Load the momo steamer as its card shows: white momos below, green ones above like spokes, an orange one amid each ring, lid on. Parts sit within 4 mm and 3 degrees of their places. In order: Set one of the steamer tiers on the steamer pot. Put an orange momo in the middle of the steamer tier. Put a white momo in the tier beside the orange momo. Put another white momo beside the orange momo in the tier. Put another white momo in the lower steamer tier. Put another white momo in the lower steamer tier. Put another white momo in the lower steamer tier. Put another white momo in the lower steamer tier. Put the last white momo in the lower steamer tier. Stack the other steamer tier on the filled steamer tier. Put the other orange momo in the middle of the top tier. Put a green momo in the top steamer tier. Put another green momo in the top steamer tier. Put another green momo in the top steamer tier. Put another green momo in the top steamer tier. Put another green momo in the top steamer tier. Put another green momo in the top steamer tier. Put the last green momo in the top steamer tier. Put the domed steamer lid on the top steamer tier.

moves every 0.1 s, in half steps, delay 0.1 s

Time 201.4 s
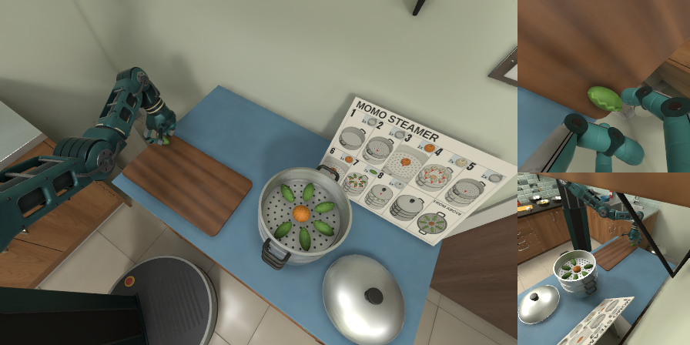C561 R415677383473596510411471534046t500530607i527516652m472516652e407611318

hold
hold
R500500500
hold
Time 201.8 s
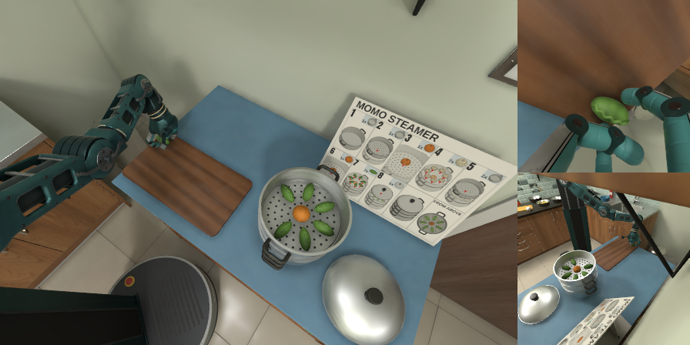C561 R415681383473596510410471533046t500530607i527516652m472516652e407610318

hold
Ri491495500m509495500
hold
hold
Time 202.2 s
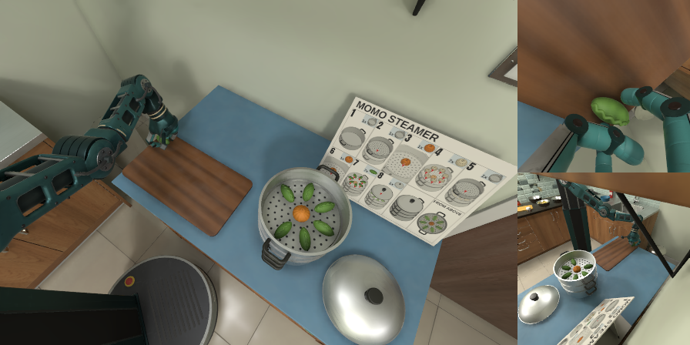C561 R415681383473596510410471534043t500530607i526515652m474515652e407610318

hold
Ri496498500m504498500
Ri495497499m506497499
Ri494496499m507496498
Ri493496498m508495497
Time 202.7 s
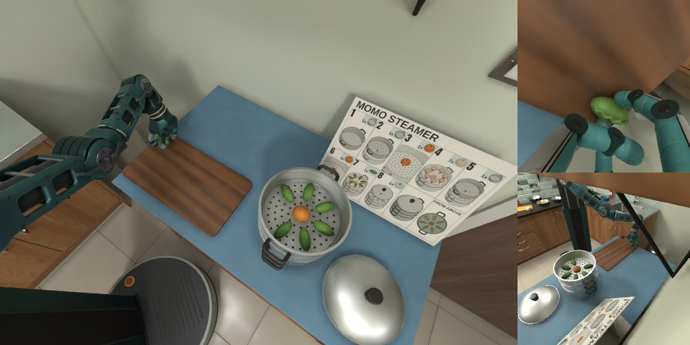C561 R415681383473596510410471533034t500530607i520511653m480511653e407610318

Ri492495497m508495496
Ri492495496m508495495
hold
hold
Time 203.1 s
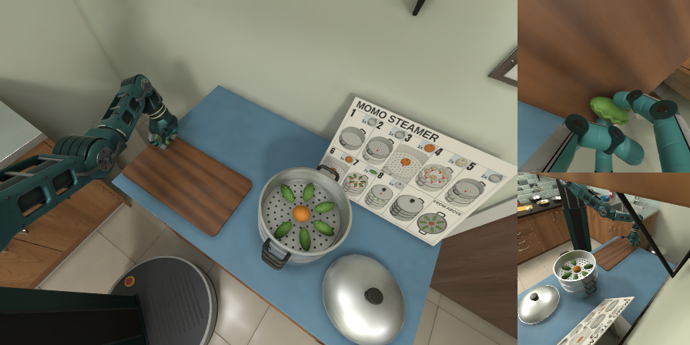C561 R415681383473596510410471534032t500530607i519511653m482511652e407610319

R500480500
R500460500
R500442500
R500438500
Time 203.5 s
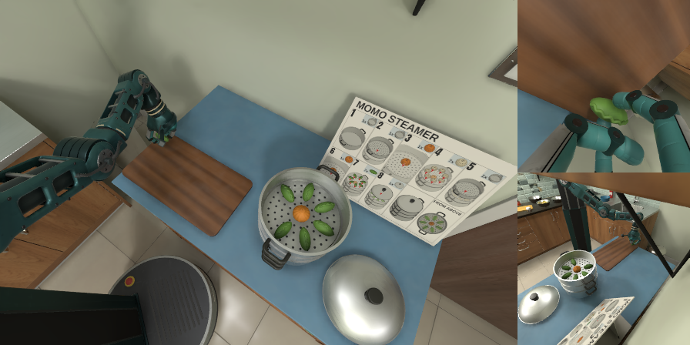C561 R415676383473596510410471534031t500530607i518510653m482510652e407611318

R500456500
hold
hold
hold
R513494503
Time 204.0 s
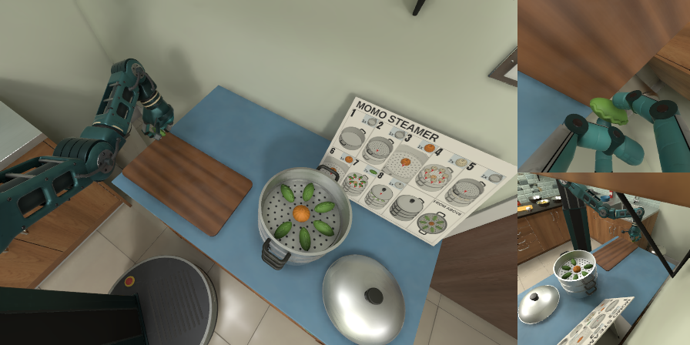C561 R415668383473596510410471534031t500530607i518510652m482510651e407611318

R529486506
R556472511503498500500
R582460514504494498500
R606448516506494500500
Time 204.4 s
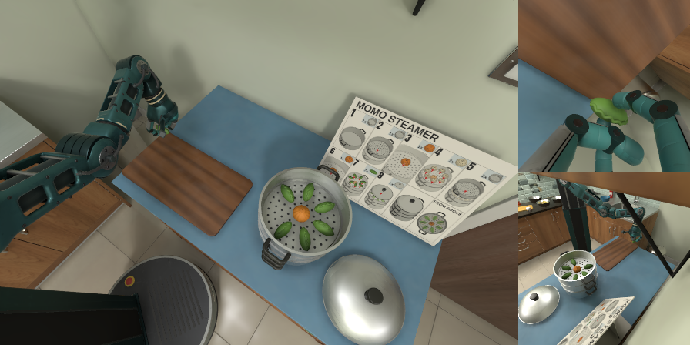C561 R421666385473596511410471533030t500530607i518510652m482510651e411609319

R620442512507494498500
R628438503507494495500
R629436496507492495500
R628436487505492497500
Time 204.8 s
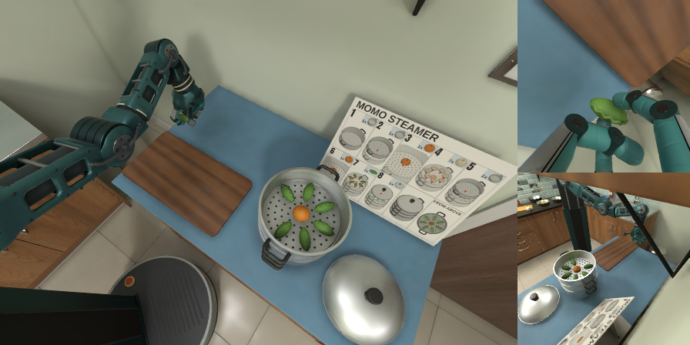C561 R445654387474596513408471527031t500530607i518510652m482510651e423599322

R626438478504492495500
R623438462501492496500
R618438450500492494500
R610442438498490496500
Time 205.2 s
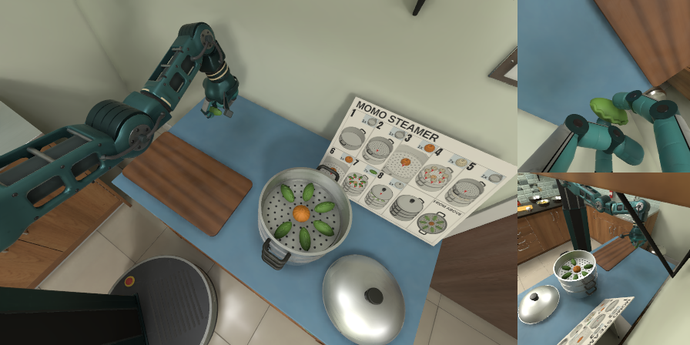C561 R471641383475596514406472521031t500530607i518510652m482510651e438589320

R601452426500490497500
R593464414498492499500
R584478403496492499500
R571490397493492502500
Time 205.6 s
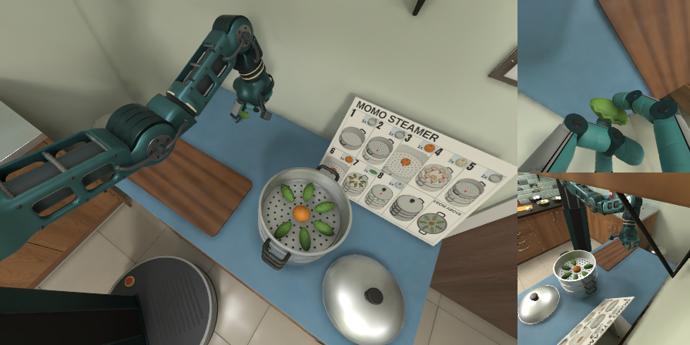C561 R493631368476596512404475515031t500530607i518510652m482510651e450586313

R561498390493492502500
R552500385495492503500
R545500381496492502500
R538500377496494502500
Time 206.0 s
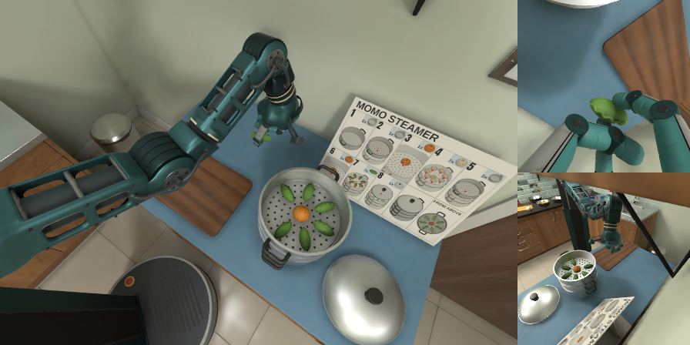C561 R506629345474596507404474510031t500530607i518510652m482510651e459593302

R530500377496494505500
R525500380496494505500
R520500386497494503500
R512502408497494503500
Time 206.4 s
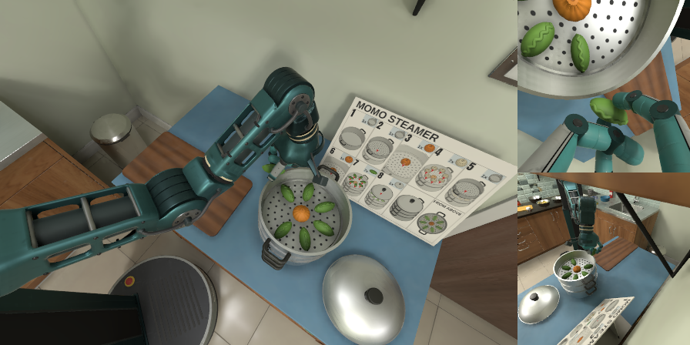C561 R513629319472596503404472506030t500530607i518510652m482510651e464602288

R507502433
R504512461
R503526484
R500544497
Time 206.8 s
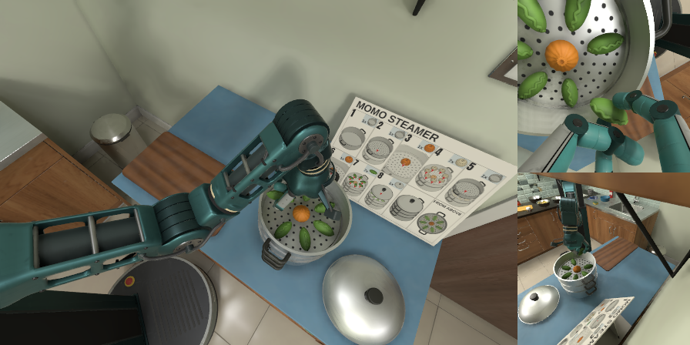C561 R515630304471596502404471504031t500530607i518510652m482510651e465606280

R500556500
R500558500
R500554500
R500546500
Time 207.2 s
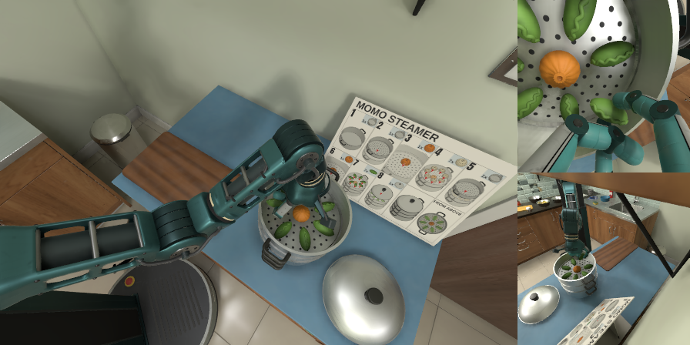C561 R515641303471596501405471504030t500530607i518510652m482510651e463611278

R500536500
R499524502
R499514502
hold
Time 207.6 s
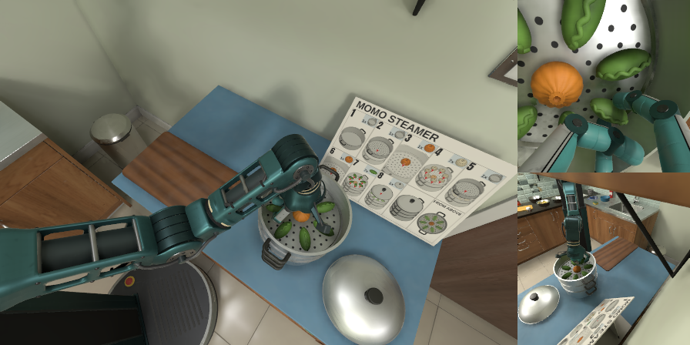C561 R515649304471596501404471504031t500530607i518510652m482510651e461614277

hold
hold
Ri510506500m489506500
Ri510506499m492505498
Ri509505498m492505498
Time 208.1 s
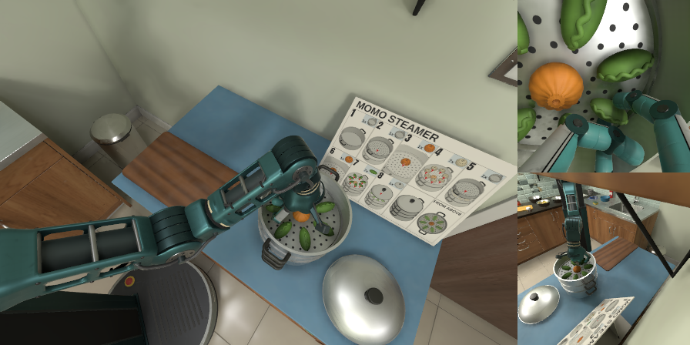C561 R515649304471596501404471504032t500530607i519511652m481511651e460614277

Ri507504500m493504500
Ri502501501m497502502
hold
Ri498499501m501499502
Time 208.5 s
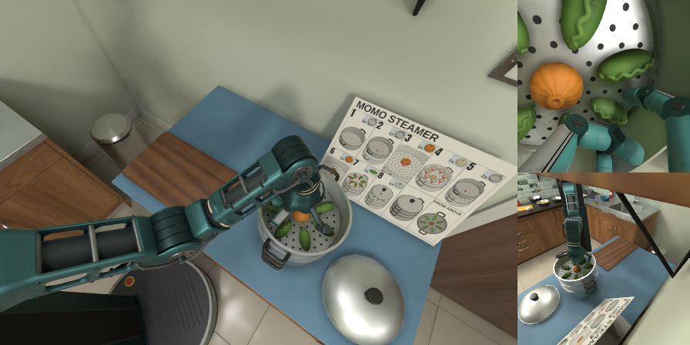C561 R515649304471596501404471504047t500530607i529517652m472516651e460614277

hold
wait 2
R500492500
R501480498
R501462498
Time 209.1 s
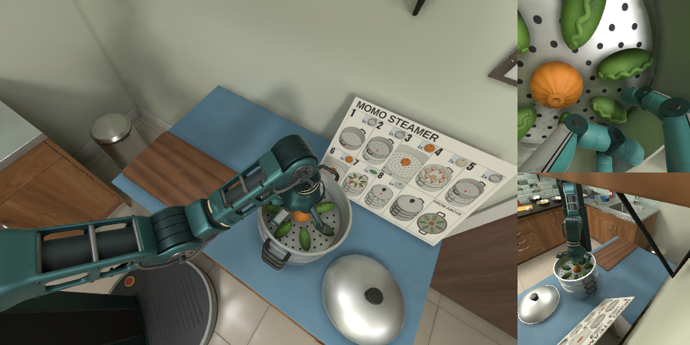C561 R515648304471596502404471504045t500530607i527516653m473516653e460614277

R504446495498500499500
R518434484500502494500
R534430469499504489500
R555442450498506480500
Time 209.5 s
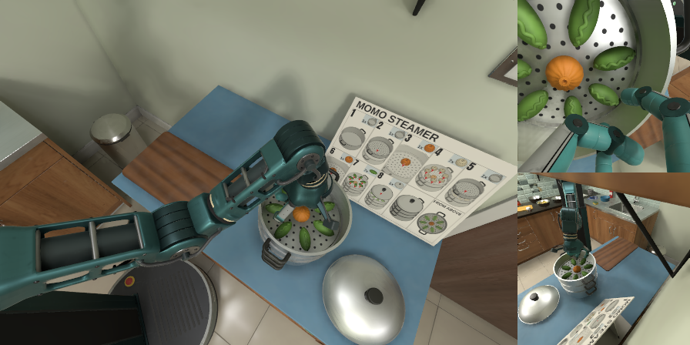C561 R518637302474597502404474505045t500530607i527516653m473516653e463610278

R571460434498506475500
R584480425497508469500
R588492420497510466500
R591500417494510466500
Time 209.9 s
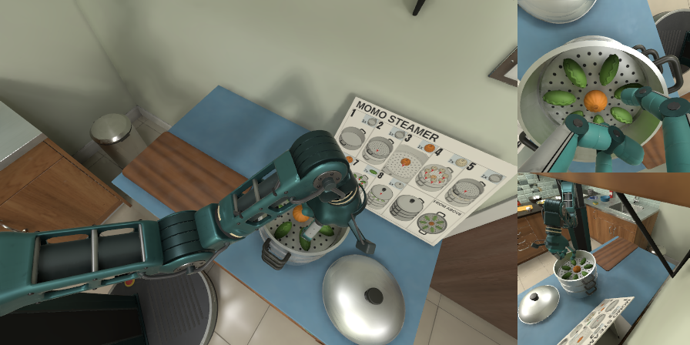C561 R534629288493600501401493511045t500530607i527516653m473516653e468606273

R591504417494508466500
R592510418494508466500
R591522420496510465500
R590542421494510464500
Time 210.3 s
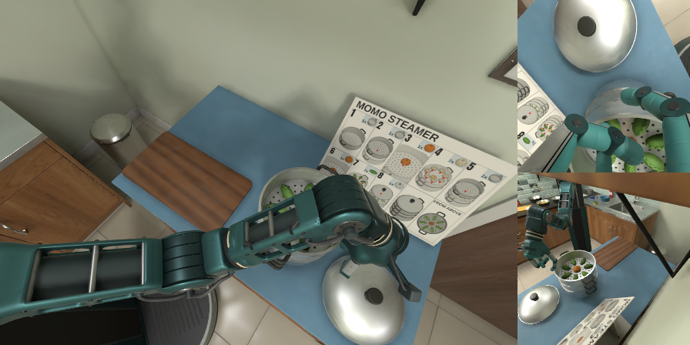C561 R554630270516599497403516517045t500530607i527516653m473516653e470607264

R586560423493510465500
R574576434493508471500
R558586450495506478500
R537584468497504485500
